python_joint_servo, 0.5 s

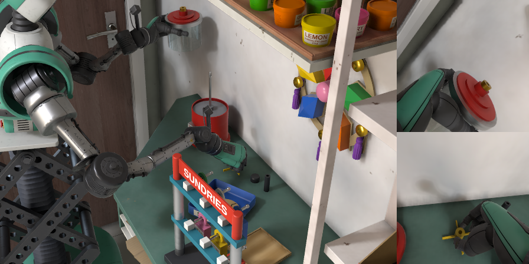R joints 38 47 -48 92 30 -48 75, 595 -221 25, 18 39 -91, 92 -40 1, 10, tips 15 28 124, 15 63 126, 6 44 74, -10 40 66, -22 39 59. L joints 36 16 -44 126 -48 -100 136, 527 132 356, 99 -10 -11, -10 -100 0, 96, tips 13 16 121, 20 -111 121, 3 -109 125, -13 -108 121, -29 -103 103. Torso joints 280. Base. Camera 72 -1568 1147, 24 79 -57, 96 -29 0
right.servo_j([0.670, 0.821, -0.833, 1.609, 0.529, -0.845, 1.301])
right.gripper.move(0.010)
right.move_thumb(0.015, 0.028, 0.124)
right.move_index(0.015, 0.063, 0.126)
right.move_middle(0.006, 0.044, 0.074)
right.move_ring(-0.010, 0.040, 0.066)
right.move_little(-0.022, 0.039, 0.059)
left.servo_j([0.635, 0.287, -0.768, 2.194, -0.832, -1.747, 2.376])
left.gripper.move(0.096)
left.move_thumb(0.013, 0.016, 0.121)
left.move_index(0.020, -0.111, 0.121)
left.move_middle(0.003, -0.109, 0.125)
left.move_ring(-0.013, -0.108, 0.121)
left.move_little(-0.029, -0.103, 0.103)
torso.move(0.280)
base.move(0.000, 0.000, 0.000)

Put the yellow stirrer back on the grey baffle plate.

right.servo_j([0.667, 0.819, -0.833, 1.609, 0.521, -0.846, 1.305])
right.gripper.move(0.000)
right.move_thumb(0.016, 0.041, 0.121)
right.move_index(0.017, 0.048, 0.121)
right.move_middle(0.006, 0.044, 0.071)
right.move_ring(-0.010, 0.040, 0.063)
right.move_little(-0.021, 0.039, 0.056)
left.servo_j([0.636, 0.286, -0.768, 2.197, -0.834, -1.748, 2.373])
left.gripper.move(0.095)
left.move_thumb(0.013, -0.011, 0.127)
left.move_index(0.021, -0.106, 0.122)
left.move_middle(0.005, -0.095, 0.127)
left.move_ring(-0.013, -0.101, 0.123)
left.move_little(-0.029, -0.101, 0.105)
